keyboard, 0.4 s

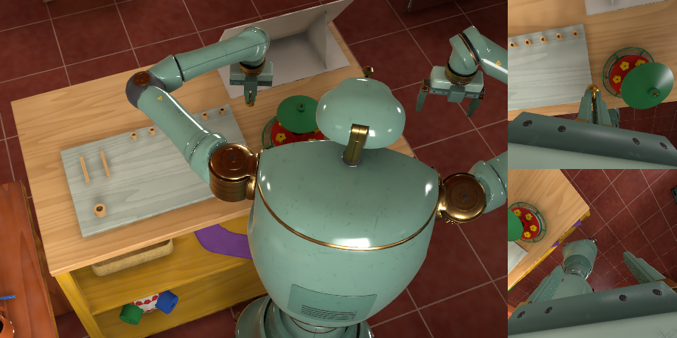R 484 1223 970, 1 100 0, 99 -1 -12, 110. L 20 1387 1131, -1 100 0, 100 1 -2, 5. Camera 2393, 2 84 54, 100 -2 0

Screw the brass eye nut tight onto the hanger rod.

L> d89 f1 w16 q15 x5
